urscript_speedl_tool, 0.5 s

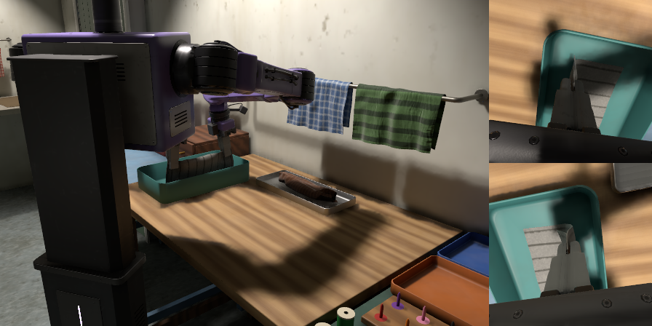R -69 426 1390, 12 99 10, 61 1 -79, 3. L -231 426 1264, -4 100 -4, -61 0 79, 3. Base. Camera 536, 0 32 95, 100 1 0

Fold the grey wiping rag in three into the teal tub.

speedl(in_tool([-0.001, 0.003, 0.003, 0.00, 0.00, 0.00]), a=5) # right
rq_move(243) # right
speedl(in_tool([0.000, -0.003, 0.002, 0.00, 0.00, 0.00]), a=5) # left
rq_move(242) # left
set_base([0.000, 0.000, 0.000])
